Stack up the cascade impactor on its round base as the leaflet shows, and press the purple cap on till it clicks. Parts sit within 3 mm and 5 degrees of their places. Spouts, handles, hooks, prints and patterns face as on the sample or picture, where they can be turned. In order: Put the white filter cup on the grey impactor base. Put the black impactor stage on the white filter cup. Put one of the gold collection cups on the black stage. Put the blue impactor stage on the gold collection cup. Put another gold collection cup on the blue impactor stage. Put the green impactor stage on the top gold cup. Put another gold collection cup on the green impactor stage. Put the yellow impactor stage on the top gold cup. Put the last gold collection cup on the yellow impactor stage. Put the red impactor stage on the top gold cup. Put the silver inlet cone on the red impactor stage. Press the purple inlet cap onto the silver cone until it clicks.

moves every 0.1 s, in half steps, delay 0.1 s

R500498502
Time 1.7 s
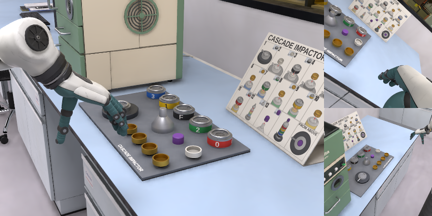C522 R465589437500600500589500545096t515488623i521606624m504606625r487607622l472604602e381535374

hold
Ri501500500r500489501l500498501
R499496504i502500500m501500500r500458494l502476507
Rm502500500r502437467l506446496
Rm502500500r503452448l507440467
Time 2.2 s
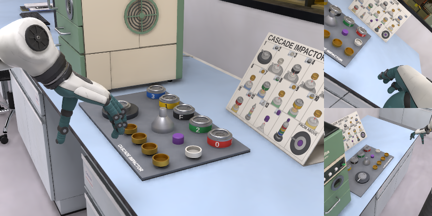C522 R465589437500600500589500545096t515488623i523605624m505606625r488560612l475574609e381535374

Ri501500500l504464455
Rl501491467
Rl500501488
Rr500500495l501500495
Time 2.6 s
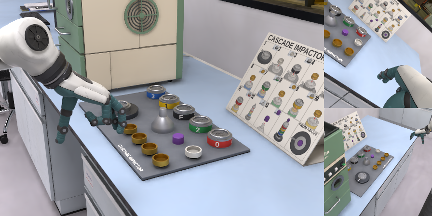C522 R465589437500600500589500545096t515488623i524605624m506606625r490540570l478538563e381535374

Rl501501496 B503500504
Rr500500498l501500498 B509502515
Rr500500499l500501499 B518503530
B527505545
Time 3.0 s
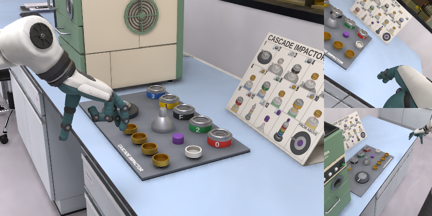C522 R468589444500600501588499548096t515488623i524605624m506606625r490540567l479539560e388535378

B535507557
B541509567
B545510573
B546511576
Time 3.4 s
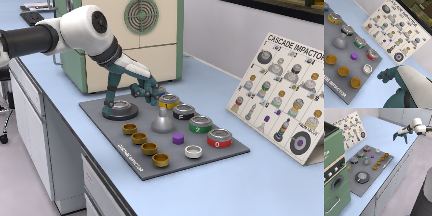C522 R487589484500600500577500563096t515488623i524605624m506606625r490540566l479539560e419536404

B545511575
B543510572
B538508564
B533507555
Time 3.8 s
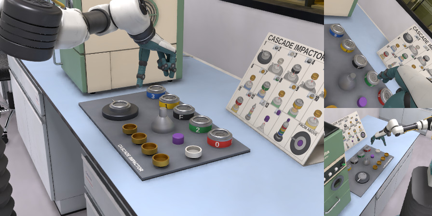C522 R497589531500600500562500578096t515488623i524605624m506606625r490540566l479539560e447535438

B525505541
B516503527
B507501511
hold
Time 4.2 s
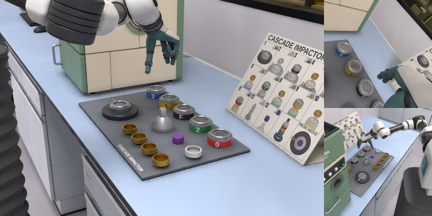C522 R498590552500600500555501583096t515488623i524605624m506606625r490540566l479539560e457535454

hold
hold
hold
hold
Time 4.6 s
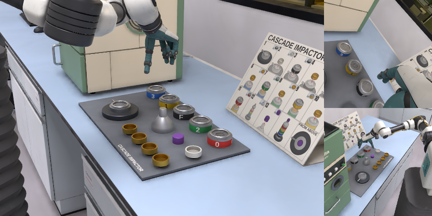C522 R498589550500600500556500583096t515488623i524605624m506606625r490540566l479539560e457535454

R511504502t500505501i500493501m500494500
R525512494500498500500t500512501i500485501m500488500
R548526482500496500500t500512501i500486501m500488500
R564538471500492500500t500513500i500490500m500488500
